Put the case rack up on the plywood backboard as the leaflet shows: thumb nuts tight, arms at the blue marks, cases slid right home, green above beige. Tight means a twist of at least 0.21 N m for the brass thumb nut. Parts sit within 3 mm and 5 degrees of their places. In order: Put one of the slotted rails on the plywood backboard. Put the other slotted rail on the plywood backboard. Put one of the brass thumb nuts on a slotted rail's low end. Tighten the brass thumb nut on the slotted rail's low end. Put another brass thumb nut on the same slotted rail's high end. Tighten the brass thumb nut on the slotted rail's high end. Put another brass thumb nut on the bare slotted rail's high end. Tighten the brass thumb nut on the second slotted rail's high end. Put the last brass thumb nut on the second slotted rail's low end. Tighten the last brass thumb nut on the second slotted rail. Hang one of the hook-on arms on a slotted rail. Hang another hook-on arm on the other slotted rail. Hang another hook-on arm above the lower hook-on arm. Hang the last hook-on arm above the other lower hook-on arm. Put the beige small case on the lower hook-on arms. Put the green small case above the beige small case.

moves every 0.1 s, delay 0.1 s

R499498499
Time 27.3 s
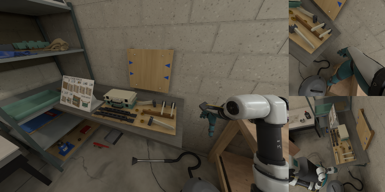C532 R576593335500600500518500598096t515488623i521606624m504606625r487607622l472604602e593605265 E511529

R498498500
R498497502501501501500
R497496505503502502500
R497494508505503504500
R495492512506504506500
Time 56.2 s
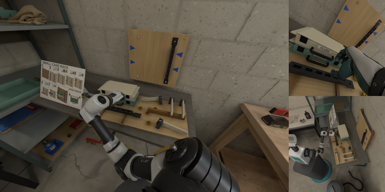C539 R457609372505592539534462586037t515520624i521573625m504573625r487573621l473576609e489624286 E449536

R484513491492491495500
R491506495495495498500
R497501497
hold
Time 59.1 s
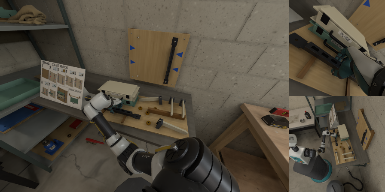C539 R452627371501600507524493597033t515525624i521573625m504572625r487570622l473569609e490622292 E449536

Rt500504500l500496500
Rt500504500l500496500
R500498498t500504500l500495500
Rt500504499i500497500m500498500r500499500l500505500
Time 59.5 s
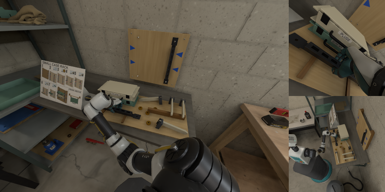C539 R452627371501600507524493597029t515529624i521573625m504573625r487572622l472564609e490622292 E449536

Rt501513496i500492499m500495499r500498500
Rt502523492i499488497m500493498r500497499
Rt502524491i499487497m501494498r500496499
Rt502524491i499486497m501492498l500499500
hold
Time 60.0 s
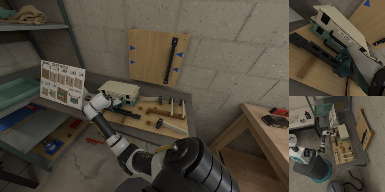C539 R452627371501600507523493597023t515533624i521570625m504570625r487570621l473569609e490622292 E449536

Ri500486496
R501498499l500499500
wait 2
R500486497
R500471496500499499500
R500455500502496497500
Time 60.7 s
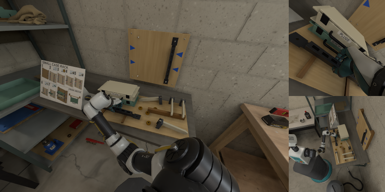C539 R452625370501600507523493597022t515532624i521570625m504570625r487570621l473567609e490622292 E449536

R502447506502492493500
R506447515504486487500
R510451522504481483500
R511457526505479481500
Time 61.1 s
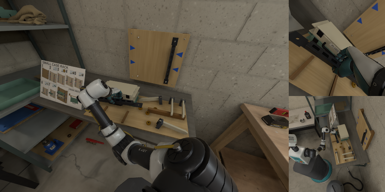C539 R454606375513599512508487599022t516532624i521570625m504570625r487569621l473567609e484615299 E449536

R511458527505479481500
R511458527506479481500
R511457527506479481500
R512457528506479481500
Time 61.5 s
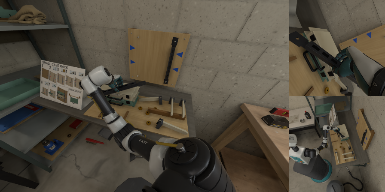C539 R459590387532591525475483595022t516532624i521570625m504570625r487569621l473567609e483607309 E449536

R512456529506479481500
R513456531507479482500
R513456532508479482500
R514460535510480482500
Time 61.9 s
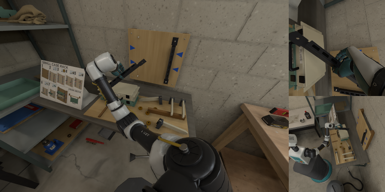C539 R464573400545578543445486582022t516532624i521570625m504569625r487569621l473567609e485598319 E449536

R514463537512481482500
R515471538514483482500
R516475539517483483500
R516483539519484483500
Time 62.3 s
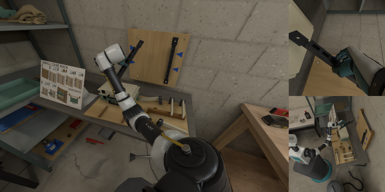C539 R470559417548557567423491563022t516532624i521570625m504569625r487569621l473567609e491591327 E449536

R517489540520485484500
R517500539520485485500
R517510537520485487500
R515522532519484488500
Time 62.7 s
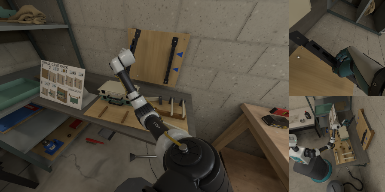C539 R476556434541526587410495544022t517532624i521570625m504569625r487569621l473567609e506593332 E449536

R514527526516485490500t499523491r501498500l500499500
R512525520512488493500
R509519516508492495500
R507510513505495497500
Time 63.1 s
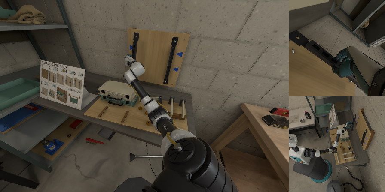C539 R481565446526504596404499526022t516532624i521570625m504569625r488569622l473566609e524598332 E449536

R505503512
R505499511
R504498509
R503498506
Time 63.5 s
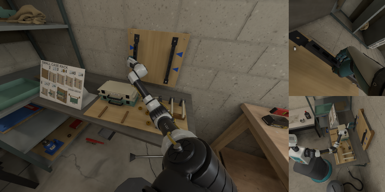C539 R483567451523501597403500523022t516532624i521570625m504569625r488569622l473566609e525597333 E449536

R502498503
hold
hold
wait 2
R500497498
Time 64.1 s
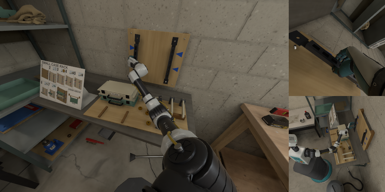C539 R483567453524501597403501524022t516532624i521570625m504569625r488569622l473566609e524596334 E449536

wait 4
R500496497
hold
hold
hold
R504497503501500497500
R506496507502499495500
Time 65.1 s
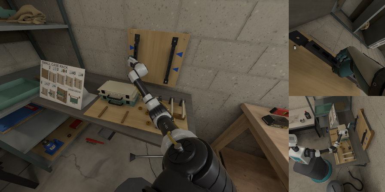C539 R483567453524501597403500524022t516532624i521570625m504569625r488569622l473566609e524596334 E449536

R506495507502499495500
R504496503501500497500
R502496500
hold
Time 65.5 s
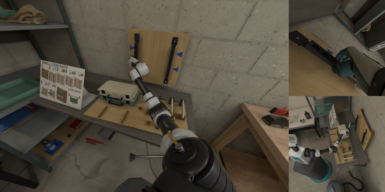C539 R485567456523498597403506523022t516532624i521570625m504569625r488569622l473566609e524594335 E449536

Rt498523491r500497499l500501500
hold
hold
R501498501500500499500
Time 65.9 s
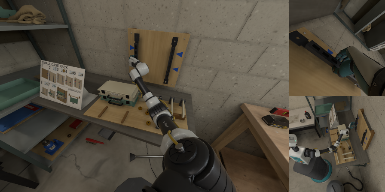C539 R485567456523497597403506523022t516532624i521570625m504569625r488569621l473567609e524594335 E449536

R502499504
R503498505
R502497504
R502496504
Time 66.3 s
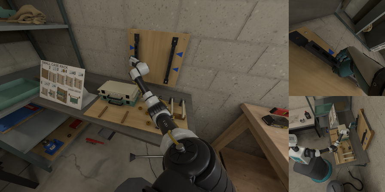C539 R486567458523498597403507523022t516532624i521570625m504569625r488569621l473567609e523592336 E449536

R503497504
R502498503
hold
hold
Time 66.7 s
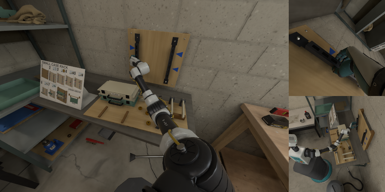C539 R487567460523497597403507523022t516532624i521570625m504569625r488569621l473567609e521591336 E449536

hold
hold
R501497501499500500500
R502497504
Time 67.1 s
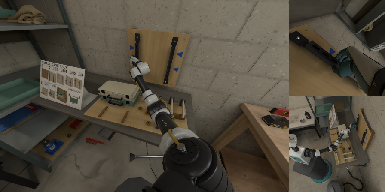C539 R487567460523497597403507523022t516532624i521570625m504569625r488569621l473567609e521591336 E449536

R503496506498500501500
R503496506498500501500
hold
R501497500
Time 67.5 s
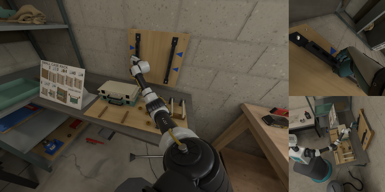C539 R487567463523500597403507523022t516532624i521570625m504569625r488569621l473567609e519587338 E449536

hold
hold
R500498498t498517494i500490498m500495498r500498500l500499500
R500498497t499506498i500497499m500498499r500499500l500499500
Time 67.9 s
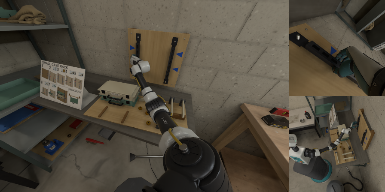C539 R488567464523500597403507523022t516532624i521570625m504569625r488569621l473567609e519587338 E449536

Rt500499500i500501500m500501500r500501500l500501500
Rt500497500i500503500m500503500r500503500l500504500
Rt500495500i500505500m500505500r500505500l500506500
R500498495t499486500i500509500m500509500r500508500l500511500
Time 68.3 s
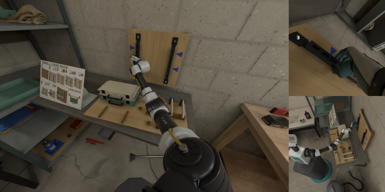C539 R487567464523500597403507523028t516530624i521573625m504572625r488571621l473569609e519587338 E449536

R496498485t499488500i500506500m500504500r500505500
R491499473499500501500t499504500i500494500m500493500r500495500l500495500
R483501461497503506500t500506500i500488500m500488500r500488500l500494500
R477504456495507511500t500505500i500488500m500489500
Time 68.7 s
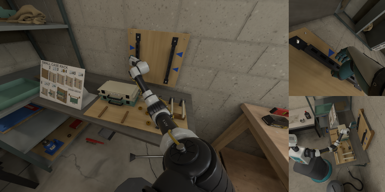C539 R485567457523502597403506523036t515523624i521575625m504573625r488573622l473573609e522591336 E449536

R472508455493510517500t500503500i500496500m500495500r500495500l500496500
R471511457492512522500i500496500m500497500r500498500
R473514458493513525500t500503500
R475515458494513526500i500499500
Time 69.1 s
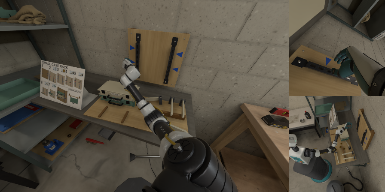C539 R475572440534518592408485537023t515527624i521566625m504565625r488565622l473568609e519602330 E449536

R477515457496512526500t501509498i499495499m500497499
R477515457497512526500t500502500i500499500m500499500
R478516457497512526500t501507498i500496499m500498499
R479515457497512527500t499496501i500502500m500502500
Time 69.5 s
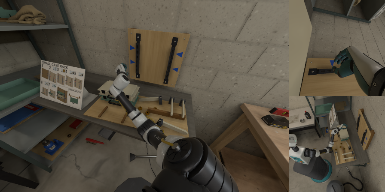C539 R466580423539537584426457553015t515532623i521563625m504563625r488565622l473567609e510611320 E449536

R480516458498512526500
R480516458498512526500i500502501
R480516459499512526500
R480516458499512527500
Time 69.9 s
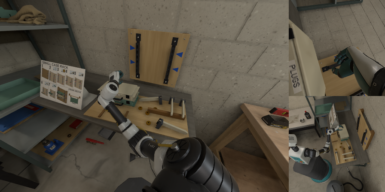C539 R458587406535554577456437564020t515529624i521564625m504564625r488565622l473567609e500618308 E449536

R481518459499512526500
R482520461499512526500
R484523466499511524500
R487523472500510522500
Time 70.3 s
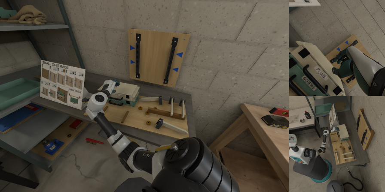C539 R450596390525566571492428569020t515529624i521564625m504564625r488565622l473567609e491622294 E449536

R490520479500508517500
R493515485500506513500
R496507491500503507500
hold
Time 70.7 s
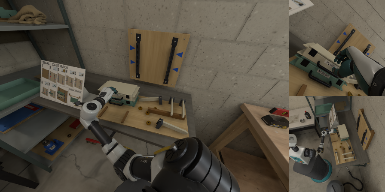C539 R446604382517570569516429569020t515529624i521564625m504564625r488565622l473567609e488624285 E449536

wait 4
R500498499
hold
hold
R501507504
R502516509
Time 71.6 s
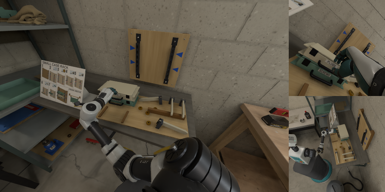C539 R446604382517571569516429569020t515529624i521564625m504564625r488565622l473567609e488624285 E449536

R503521510
R502518508
R501514505
R501510503
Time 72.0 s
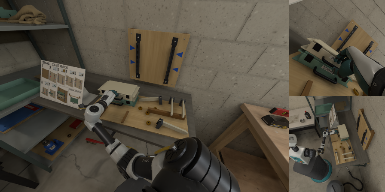C539 R446613386517571569516429569020t515529624i521564625m504564625r488565622l473567609e491625287 E449536

R501505501
hold
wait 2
R500499499t500505500i500495500m500496500r500495500l500495500
R501499499
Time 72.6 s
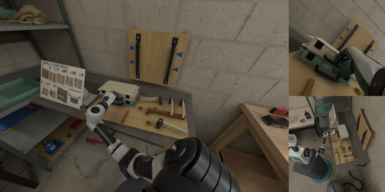C539 R447615387517571569516429569020t515529624i521564625m504564625r488565622l473567609e492625287 E449536

Rt500505500i500494500m500496500r500495500l500495500
R501498499t500504500m500496500r500495500l500495500
Rt500504500i500500499m500496500r500499500l500495500
Rt500504500i500500499m500498500l500495500
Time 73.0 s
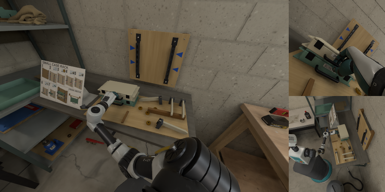C539 R447615388517571569516429569010t515534624i521559626m504560625r488560622l473561609e492625287 E449536

Rt501513495i499491497m500497498r500497499l500496500
R500499497t503527488i499482494m500493497r500495498
R498499491t505537479i499477490m500489494r501493497
R496498484t505535480
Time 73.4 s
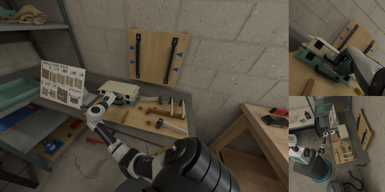C539 R447615388517571569516429569007t515537624i521558625m504559625r487559622l473556609e492625287 E449536

R495498480500500501500t505535481i499477490m501489495l500499500
R496497481t506535481
R498497487r500495498
Ri497478490r500496499
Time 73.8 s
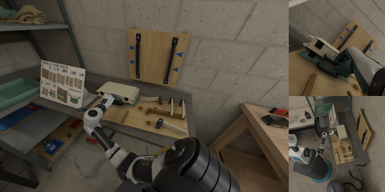C539 R445616381516571569516429569005t516537624i523557626m504558624r488558621l473555609e491626282 E449536

hold
hold
R500497498t502519492i500489496m500495498r500498499
R500497497t501500500i502499500m500499500r500499500
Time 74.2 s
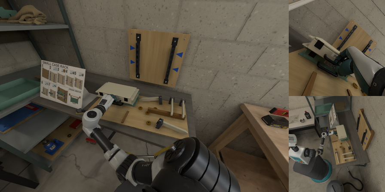C539 R445615380516571569516429569005t515537624i520557625m505558625r487558621l473555609e491626281 E449536

Rt501498500i502502500m500502500r500502500l500502500
Rt501496500i501504500m500504500r500504500l500505500
Rt500494500i501507500m500507500r500505499l500510500
R499496498t499494500i500506499r500505500l500509500
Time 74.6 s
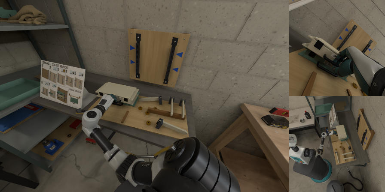C539 R445615380516571569516429569012t516533624i522561626m505561625r487561621l473558609e491626281 E449536

R499486494t499496500i499503499m500502500l500507500
R498476490t499499500i499500500
R498472487
R497475487
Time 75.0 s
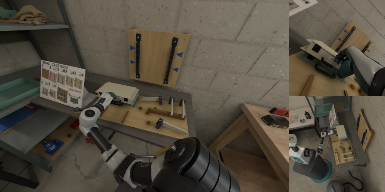C539 R444609377516571569516429569021t515529624i522565625m505565625r487565621l473566609e489626280 E449536

R498484491i499500500m499500500
R499492496
hold
R501498499
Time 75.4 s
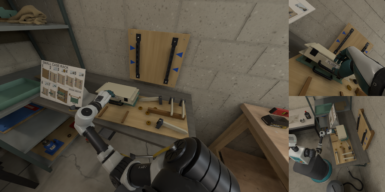C539 R444604375516571569516429569020t515529624i521565626m504564625r487565621l473566609e486624278 E449536

hold
Rt500499501i500502501
Rt500491502i501512502m500507502r500495498l500499500
Rt500476502i502523502m501521503r501482485l503488494
Rt500466499i503534499m502530502r503473463l506475479
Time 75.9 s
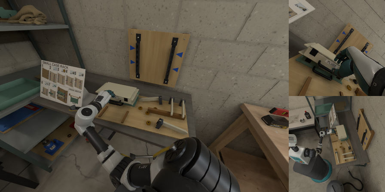C539 R444604375516571569516429569031t515524626i521572627m504568626r487562620l473566609e486624278 E449536

Rt500468497m502530500r503481452l506474460
Ri501518496m502523497l502486460
Rl501497476
Rl500501489
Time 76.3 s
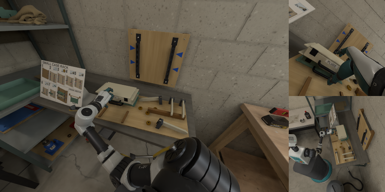C539 R444605375516571569517429569096t515489623i524603625m506603626r490538571l479538566e486624278 E449536

Rr500502496
R498497496498499500500t500516501i500489500m500488500l500501497
R494494491494496500500
R490491486489493499500t500514501i500489500m500488500
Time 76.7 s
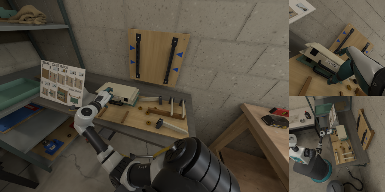C539 R443604374516572567516431570087t515496624i523597626m506600625r490540566l479539560e486624277 E449536

R491492486489493499500t500511500i500490500m500488500
R495494491494496500500t500513500i500488500m500488500
R499498496498498500500t500512500i500489500m500488500
Rt500504500i500495500m500494500
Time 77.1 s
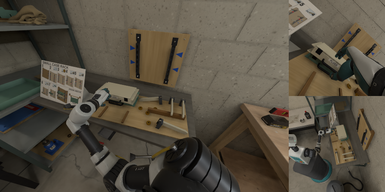C539 R440603370511579560510439579056t515512625i523583626m506584625r490541566l479539560e481622275 E449536

Rt500502500i500495500m500495500
R500498499i500498500m500499500
Rt501513498i500493499m500493499r500500498l500500498
Rt500505499i500497499m500497499r499500500l500500499
Rt501515497i500492498m500491498r500500498l500500498 B499499499
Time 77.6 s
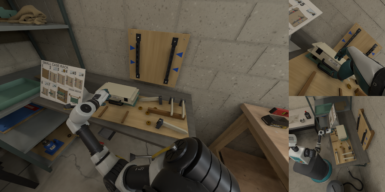C539 R440603370511580560509439579044t515518624i523576625m506578625r490541566l479539559e481622275 E449536

Rt500494501i500502501m500501501r500500501l500500501
B498498498
B497497497
B496496496
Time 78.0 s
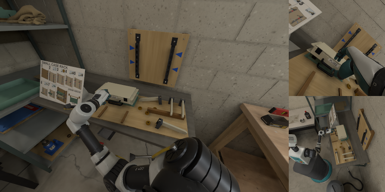C539 R441603370511579560509439579039t515521624i523575626m506575625r490540566l479539559e481622275 E449536

B495495495
B495494495
B495494494
B494494494
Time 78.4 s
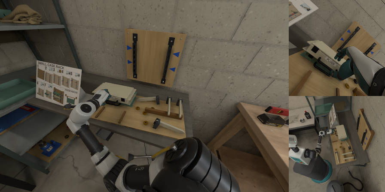C539 R441603370511579560509439579043t515517624i523576626m506576625r490540566l479539559e481622275 E449536

B493493493
B493493493
B493493493
B492492493
